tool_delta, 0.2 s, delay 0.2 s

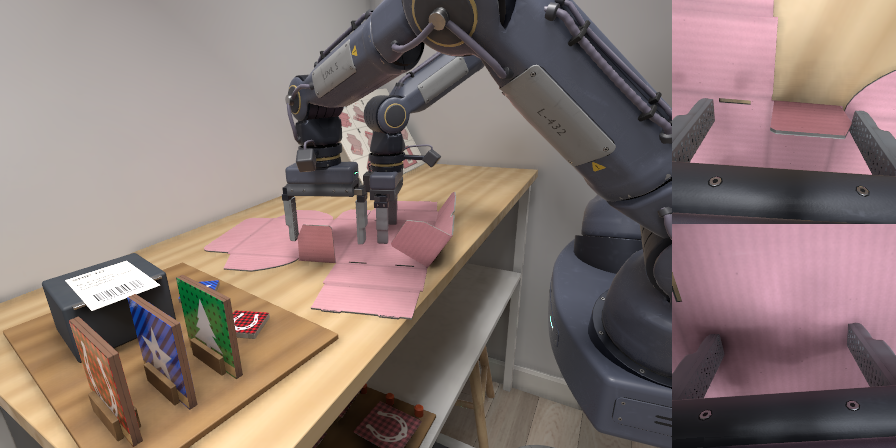R 87 289 790, -1 100 0, -29 0 -96, 100. L -31 246 658, 0 100 0, -96 0 28, 110. Base. Camera 303, -2 33 94, 100 6 0

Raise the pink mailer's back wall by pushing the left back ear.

R501500513500501500501 L500481476510499500499 B500500500
